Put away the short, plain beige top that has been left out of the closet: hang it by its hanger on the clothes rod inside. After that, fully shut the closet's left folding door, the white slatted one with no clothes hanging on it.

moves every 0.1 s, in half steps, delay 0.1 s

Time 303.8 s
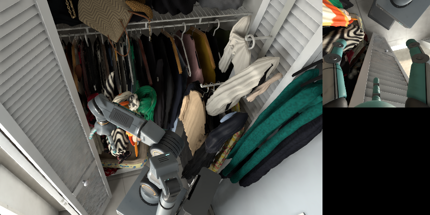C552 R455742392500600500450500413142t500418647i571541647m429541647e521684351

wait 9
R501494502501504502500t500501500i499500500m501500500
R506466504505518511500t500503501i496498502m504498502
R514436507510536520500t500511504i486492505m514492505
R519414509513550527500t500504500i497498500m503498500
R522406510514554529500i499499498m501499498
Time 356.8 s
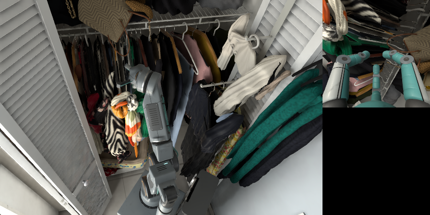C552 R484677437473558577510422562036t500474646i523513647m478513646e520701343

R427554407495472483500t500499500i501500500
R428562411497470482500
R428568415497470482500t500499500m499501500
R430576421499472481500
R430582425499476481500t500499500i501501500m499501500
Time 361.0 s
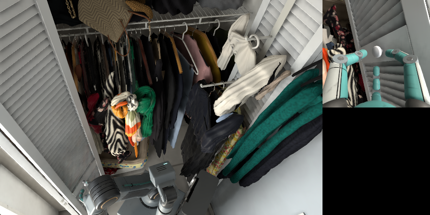C552 R422830359457550575421439495050t500467647i528517647m472517647e463722322

R494506511
R489512520
R483518527
R482518529500498500500
R484518528
R486516528
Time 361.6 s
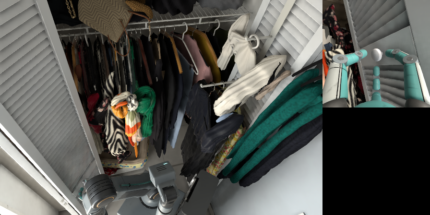C552 R419832363456550575421439495050t500467647i528517647m472517647e459724323

R490510517
R493504509
hold
R498500505t500506500i496499501m505497500
Rt500512500i490496501m511494500
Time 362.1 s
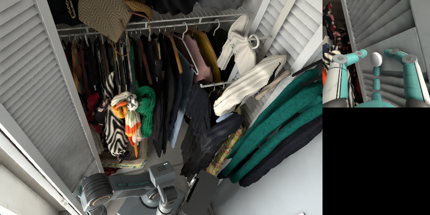C552 R417835366456550575421439494047t500467647i526513646m472517647e456726325

Rt500512500m511494500
Rt500503499i495499498m504497498
Rt500507497i490495495m510494495
Rt500511495i487493493m514491493
R504498500i487492494m514491493
R513498505500504500500t500508497i489493495m512492494
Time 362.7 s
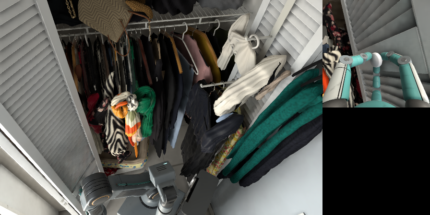C552 R416835367456550575421439494024t500480645i516509645m482511646e455726325

R524498512500510500500t500509496i488493494m513491493
R536498520500518500500t500510496i485491492m515490492
R545498525500522500500t500511496i483490491m517488491
R548498528500524500500t500511495i483489490m517488490
R549498529500526500500
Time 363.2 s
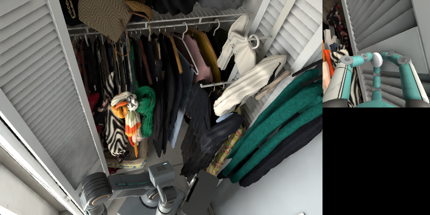C552 R423835371465550579421439504023t500481645i516510646m483512646e455726326

R545498531500526500500m517487490
R544498532500524500500i482489490
R539498531500522500500
R537498532500520500500
R535498531501518502500
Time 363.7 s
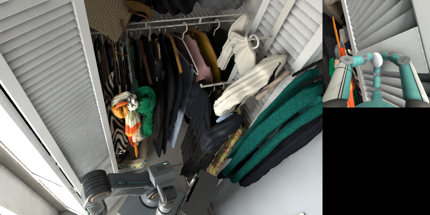C552 R432835377479550584423439518023t500482645i516511646m483512646e454725329

R533498532501518502500
R529498533500518500500
R525498533500518500500
R520498533502518499500
R518498534502516499500
